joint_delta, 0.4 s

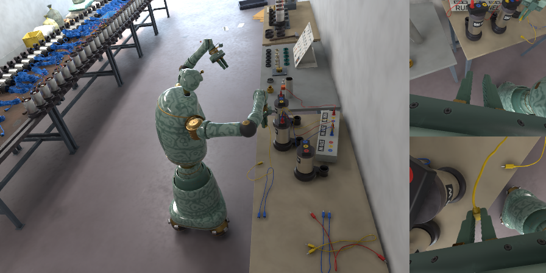R joints 111 40 -90 101 135 -121 169, 522 -204 199, 3 -9 -100, -92 -38 0, 12. L joints 86 79 -32 107 155 -110 16, 450 338 388, 37 -59 -72, -84 -54 0, 19. Torso joints 243. Base. Camera -33 -1739 1428, 9 79 -61, 96 -23 -17

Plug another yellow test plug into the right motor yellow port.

R581311443376426450384488 L500501501499501500500500 B500500500
